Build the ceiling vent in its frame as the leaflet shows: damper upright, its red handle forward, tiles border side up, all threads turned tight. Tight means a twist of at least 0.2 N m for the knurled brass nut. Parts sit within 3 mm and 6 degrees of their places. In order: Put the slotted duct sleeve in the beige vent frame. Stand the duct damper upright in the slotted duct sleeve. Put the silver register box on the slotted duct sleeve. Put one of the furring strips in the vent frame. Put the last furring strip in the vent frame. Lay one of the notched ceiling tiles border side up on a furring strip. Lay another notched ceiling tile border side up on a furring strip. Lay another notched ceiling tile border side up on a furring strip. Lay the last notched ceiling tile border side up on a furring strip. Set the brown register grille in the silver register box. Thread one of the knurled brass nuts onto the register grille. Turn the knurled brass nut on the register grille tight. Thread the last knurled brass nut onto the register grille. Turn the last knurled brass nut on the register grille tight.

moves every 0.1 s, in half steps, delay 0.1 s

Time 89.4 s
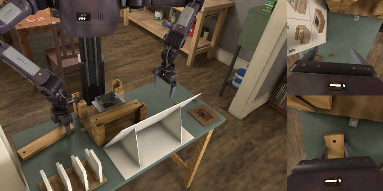C539 R419711431500600500575500434054e361595439 L541675476500600500440500580110e570573536

R500496500
R500482500
R499464502500498500500
R502452505500484500500
R505442509500468500500e500460491
R508436515499444502500
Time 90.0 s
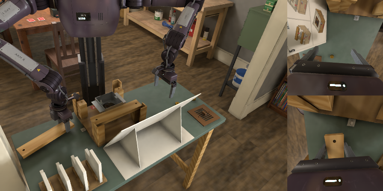C539 R420703431500600500580500441054e359589438 L540675476500600500440500580110e570573536

R513432519499424502500
R516430523500414500500
R517426526500410500500
R515424525500408500500
R515424525500408500500e514448493
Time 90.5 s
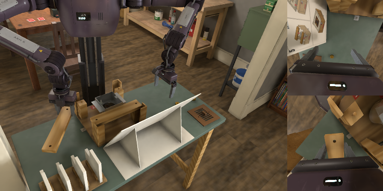C539 R424686436500600500600500505054e359579436 L541675476500600500440500580110e570573536

R516426523500408500500e515444496 Le502506496
R518428524500408500500e514448498
R518436528500408500500e516456499
R521446530498408499500e523460498
R524466533500408500500e529472494
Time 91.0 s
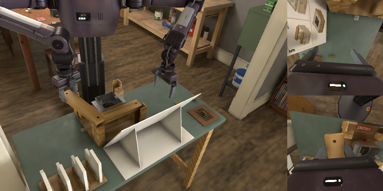C539 R429664444500600500550500586054e364562436 L541674476500600500440500580110e570574537

R527486537500410500500e539482492
R530508540501414498500e549494490
R529524542501420498500e550504488
R526528539501432498500
R522526533501444498500
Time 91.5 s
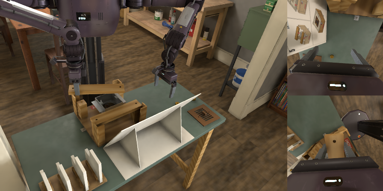C539 R437664453500600500477500597054e375561433 L541675476500600500440500580110e570574537

R519522526499456497500
R512520521498466499500
R506522511500480500500
R501528507501492498500
R498526504
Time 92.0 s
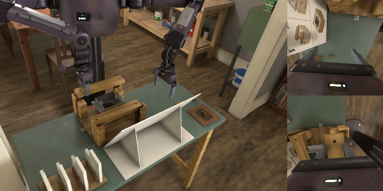C539 R441671460499600500441500581054e385564432 L541675476500600500440500580110e570574537

R497518501
R497508501
hold
hold
R499498502
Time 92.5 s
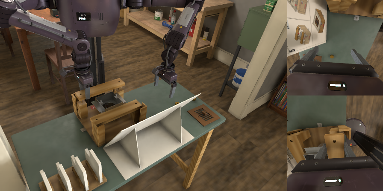C539 R441676460500600500441500580054e386567431 L541675476500600500440500580110e570574537

R499500502
R497506501
R497510501
R497516501
R496520503
R496516503
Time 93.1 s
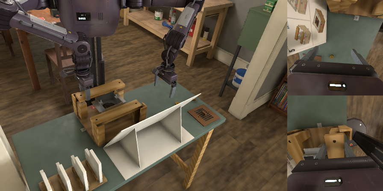C539 R441679460500600500441500581054e387570431 L541675476500600500440500580110e570574537

R499510502501500498500
hold
R497500501
hold
hold
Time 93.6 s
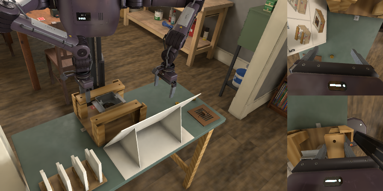C539 R441681460500600500441500581054e386571431 L541675476500600500440500580110e570574537

hold
R496500503
R496502503500498500500
R496506503
R497508501
R497510501
R497510501
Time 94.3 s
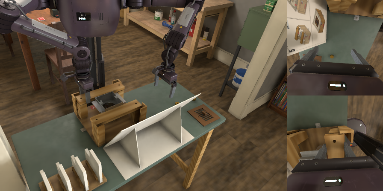C539 R441683460500600500440500580054e387572431 L541675476500600500440500580110e570574537

R497508501
R498508504
hold
hold
R497502501500500500510
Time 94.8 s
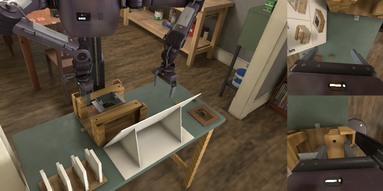C539 R441685460500600500440500580054e388573431 L541675476500600500440500580110e570574537

R497502501501500498509
hold
hold
R497496501500500500500
R499482502
R499466502500502500500
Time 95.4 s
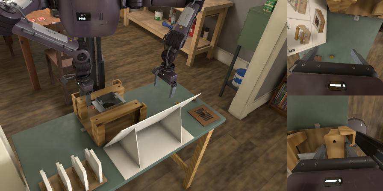C539 R441685460500600500440500580063e387573431 L541675476500600500440500580110e570574537

R499456497500510500500
R501456487499522497500e481472502
R506470474498542495500e477486502
R507486461497564492500e477500502
R511492452497580492500
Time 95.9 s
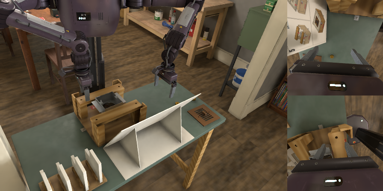C539 R443675455503600499462502593063e381568432 L541675476500600500440500580110e570574537

R514492447498588490500
R515492445497590488500
R513492444497590488500
R512492446500592487500
R513492444500592487500
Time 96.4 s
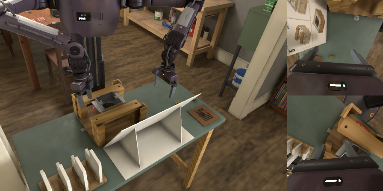C539 R447673440510599492545503589063e375572432 L541675476500600500440500580110e570574537

R513492444501590485500e492516498
R513492444502590481500e490510502
R512492446503590479500e488514501
R514492447503590479500
R515494445506588478500
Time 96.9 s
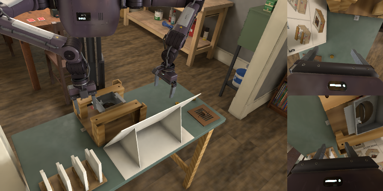C539 R452671424515597484597489522063e372577433 L541675476500600500440500580110e570574537

R513498444507588477500
R512500446507588475500
R513500444508588473500
R513502444509588471500e501524503
R512504446509586471500
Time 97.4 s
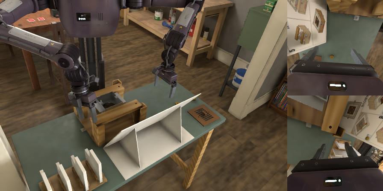C539 R456671408520595476575469441063e371584433 L541675476500600500440500580110e570574537

R514504447510586469500
R512504446513586468500
R512504446513584467500
R512504446514584465500
R514504447514582465500e514528504
